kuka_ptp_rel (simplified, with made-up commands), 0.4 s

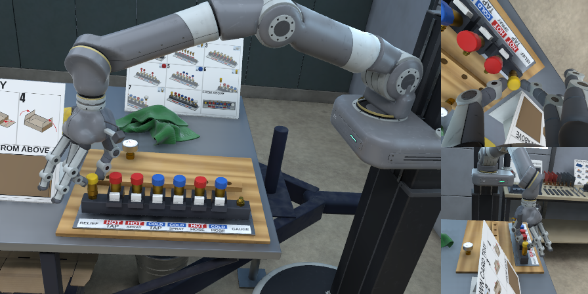R joints -12 64 -10 47 -11 79 -60, 811 112 117, 4 4 -100, 76 65 5, 22, tips 0 -25 176, 30 105 172, 0 20 178, -30 102 172. Torso joints 836. Camera 699 988 707, -18 -85 -49, -98 15 10

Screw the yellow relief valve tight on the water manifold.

PTP_REL {A1 2.44, A2 0.54, A3 5.00, A4 -1.45, A5 -4.16, A6 1.41, A7 -21.12}
GRIP(28.6)
SET_thumb({thumb_x 0.0, thumb_y -8.4, thumb_z 1.9})
SET_index({index_x 0.0, index_y 2.3, index_z -1.8})
SET_middle({middle_x 0.0, middle_y 10.3, middle_z 2.4})
SET_ring({ring_x 0.0, ring_y 3.7, ring_z -2.4})
